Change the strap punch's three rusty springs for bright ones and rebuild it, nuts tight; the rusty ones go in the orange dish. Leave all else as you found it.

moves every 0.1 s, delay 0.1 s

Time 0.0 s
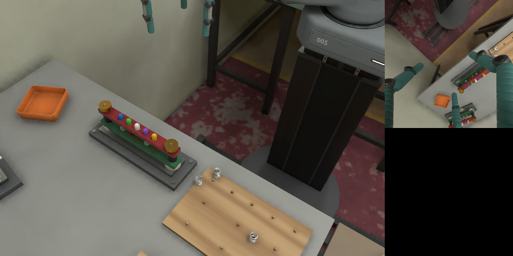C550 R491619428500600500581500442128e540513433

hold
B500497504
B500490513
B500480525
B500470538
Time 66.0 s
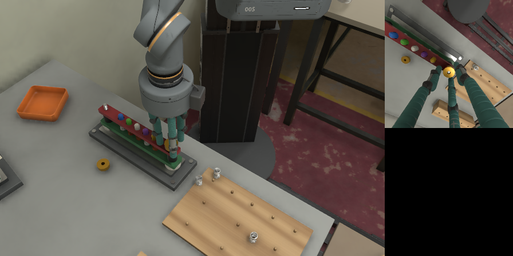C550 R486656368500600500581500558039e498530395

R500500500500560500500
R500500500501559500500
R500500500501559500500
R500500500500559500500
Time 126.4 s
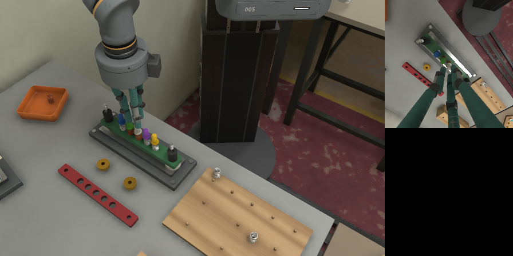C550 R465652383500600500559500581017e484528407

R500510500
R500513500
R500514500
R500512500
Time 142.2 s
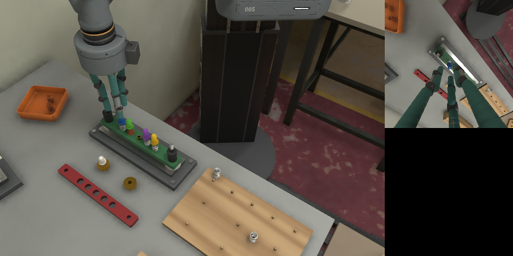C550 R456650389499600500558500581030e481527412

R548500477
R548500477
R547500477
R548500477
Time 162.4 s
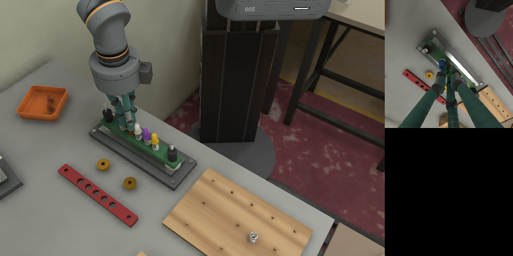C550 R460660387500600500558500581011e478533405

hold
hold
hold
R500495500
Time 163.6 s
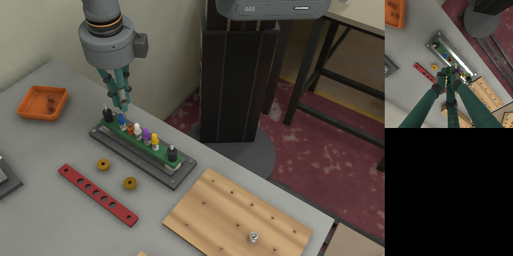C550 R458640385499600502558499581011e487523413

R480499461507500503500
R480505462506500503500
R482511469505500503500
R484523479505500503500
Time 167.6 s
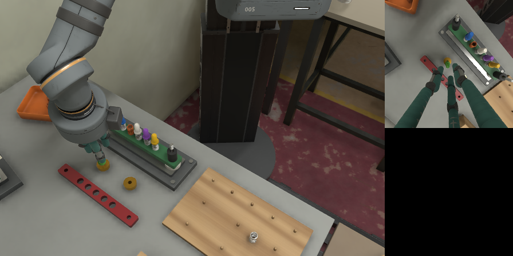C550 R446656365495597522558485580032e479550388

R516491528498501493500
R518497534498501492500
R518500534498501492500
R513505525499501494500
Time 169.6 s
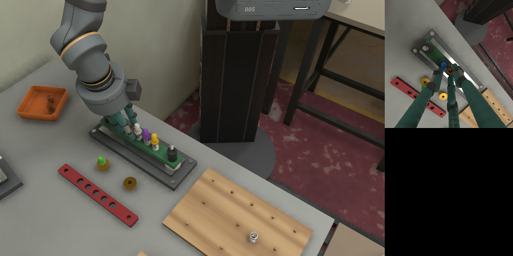C550 R459665386512598517557479579024e473544397

hold
R500500500500500500489
hold
hold
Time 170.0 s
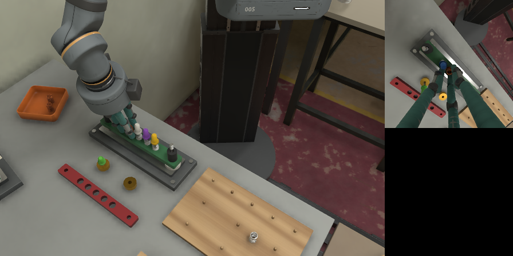C550 R459665386512598517557479579019e473544397

hold
hold
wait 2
R500500501
hold
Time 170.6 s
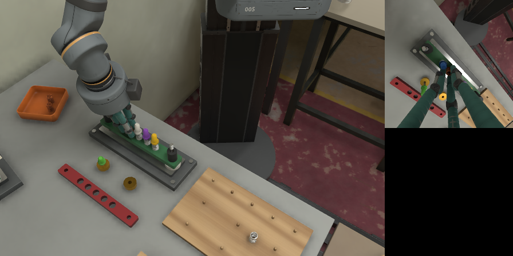C550 R459665386512598517557479579015e473544397

hold
hold
R499494499
R498487498
R498478496
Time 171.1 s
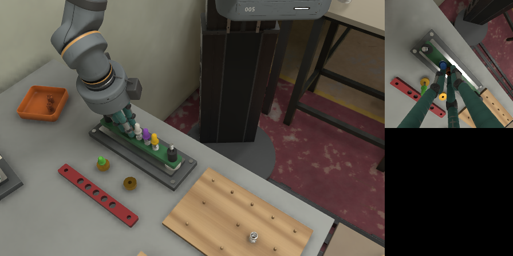C550 R459664386512598517557479579015e473543398

R497472495
R496471496
R493474498500500500500
R483481504499500500500
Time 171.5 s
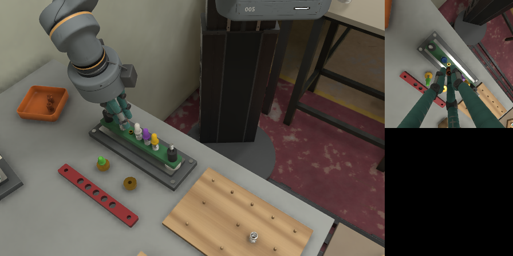C550 R458655385512598517557480580015e476537401

R472489512498500501500
R461496519497500501500
R454499523497500502500
R452500525497500502500
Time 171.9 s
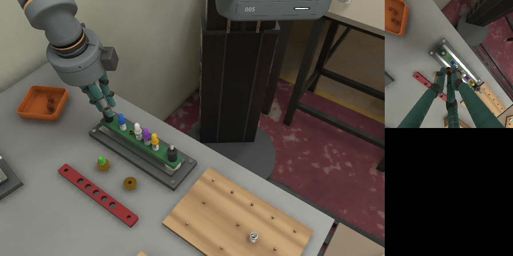C550 R446647389510598514557482580015e472535408

R452500525497500503500
R452500525497500503500
R452500524497500503500
R451500525497500503500
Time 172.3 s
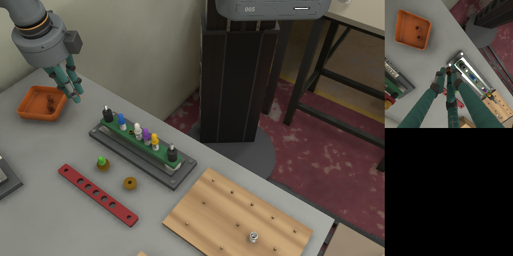C550 R428647398508599510558487581015e460539417

R452500525497500503500
R453500524497500503500
R455502523497500503500
R461509519497500503500
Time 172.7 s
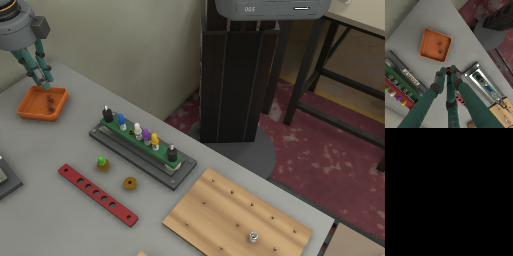C550 R404647411505600506558493581015e449546427

R470517515
R479528510498500502500
R487536506498500503500
R494532502498500503500
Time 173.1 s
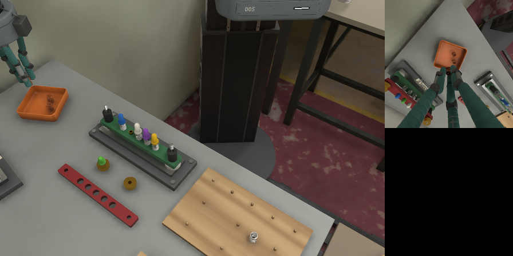C550 R391652418503600503558496581015e440557433

R498521500
R500510499
hold
hold
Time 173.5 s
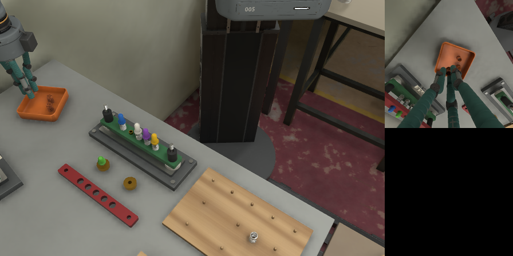C550 R389664419500600501558500581015e438562434

hold
hold
R500506500
R500514501
R500520501499501500500
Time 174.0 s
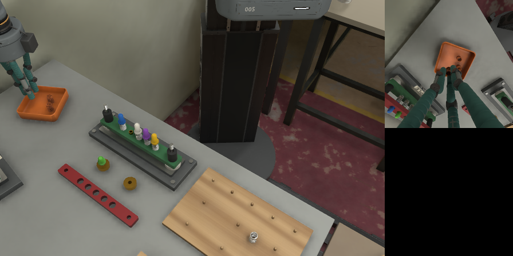C550 R389666419500600501558500581015e438563434

R499521500
R499518500
R500514500
R500508500
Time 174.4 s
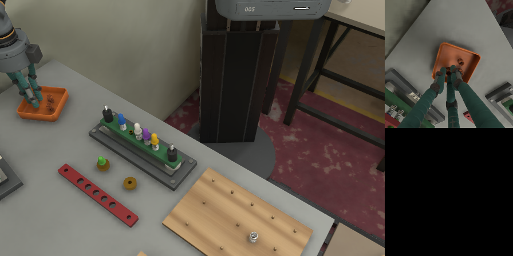C550 R389674419500600500559500581015e436569434

R500504500500500500510
R500501500500500500509
hold
R500500500
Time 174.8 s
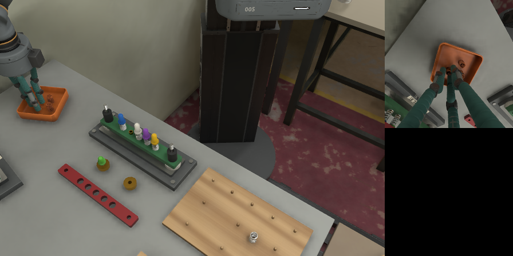C550 R389677419500600500559500581020e436570433

hold
hold
R500493500
R500483500
R501470499
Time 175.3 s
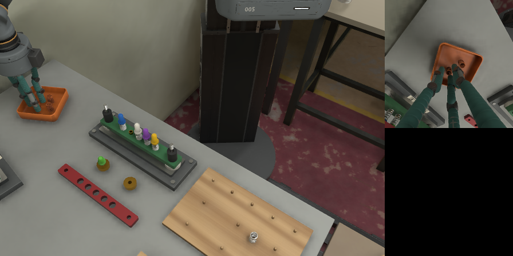C550 R389676419500600500559500581024e436570434

R504461498500500500506
R510456494
R516458490
R524469484
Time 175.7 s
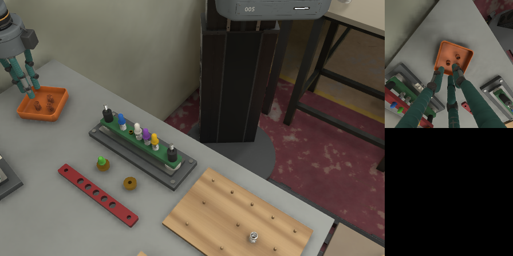C550 R390660418499600499559501581028e440557434

R530481480
R537491475
R541498472
R544500470
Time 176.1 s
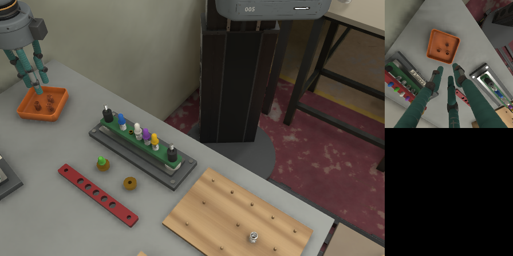C550 R401650411499600499559501581030e450544428

R543500470
R544500470
R543500471
R543500471
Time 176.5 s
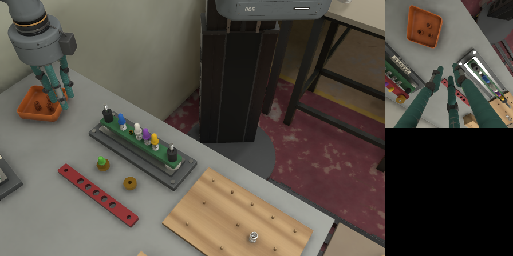C550 R422650396499600499559501581030e461537419

R543500471
R544500471
R544500470
R543500470501500499500
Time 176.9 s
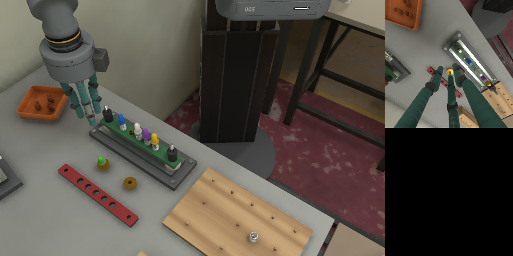C550 R441650383499600499559501581030e473533409

R543500470
R543500471
R543500471
R544500471
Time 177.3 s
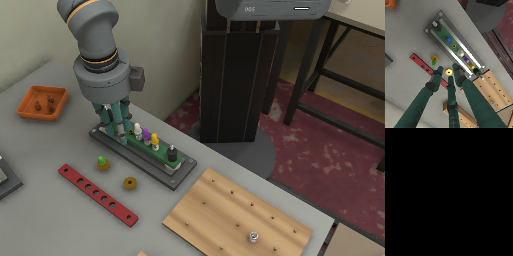C550 R458650372500600500559500581030e486532400

R543500471
R543500470
R542500471
R543500471
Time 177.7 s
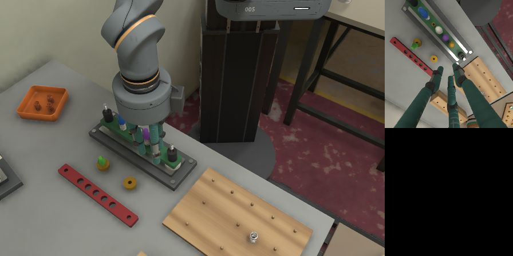C550 R479650357500600500559500581030e499532392

R543500470
R544500470
R543500471
R542500470
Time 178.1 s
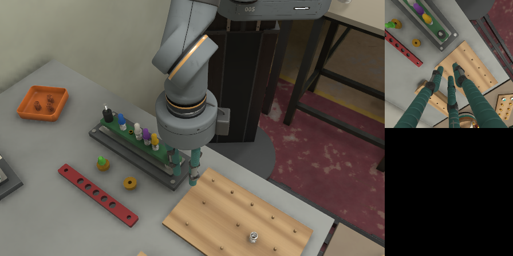C550 R499650344500600500559500581030e512534384

R543500470
R542500471
R540502473
R533509477
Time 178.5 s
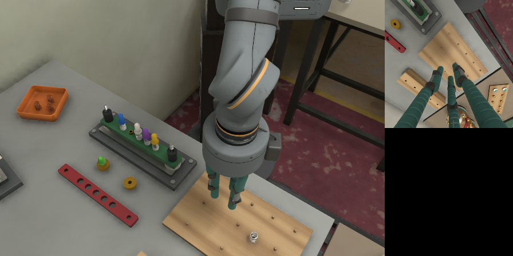C550 R517650331500600500559500581030e524539377

R525518482
R517529487
R510535492
R505530496
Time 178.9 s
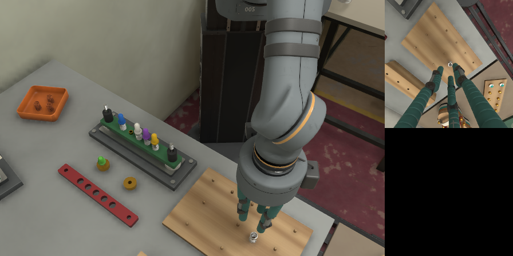C550 R529658323500600501559499581030e532548370

R501519499
R500509500
hold
R499500500
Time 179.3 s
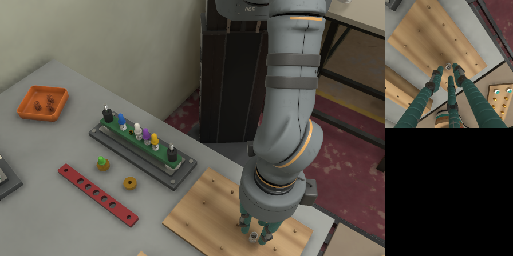C550 R531667322500600500559500581030e533554366

hold
hold
hold
R500506501
R499511501
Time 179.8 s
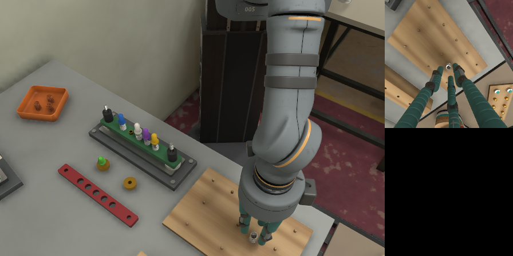C550 R531667322500600500559500581030e533554366

R499513500
R499512499
R500510500
R500508500
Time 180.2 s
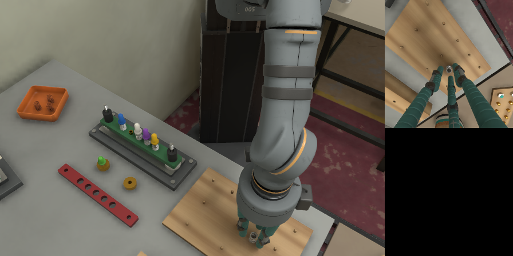C550 R530672322500600500559500581030e532557365

R500506500
R500503500
hold
hold
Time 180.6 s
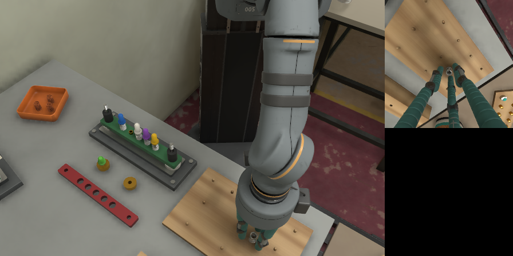C550 R530675322500600500559500581030e532559364

R500500500500499500481
hold
hold
hold
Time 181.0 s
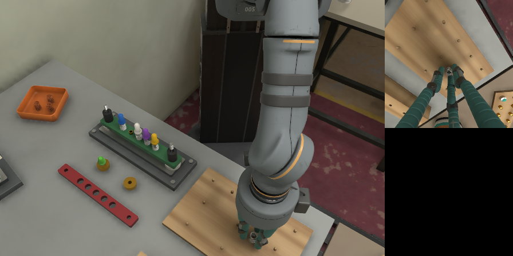C550 R530675322500600500558500581021e532559364

hold
hold
hold
hold
R500492500
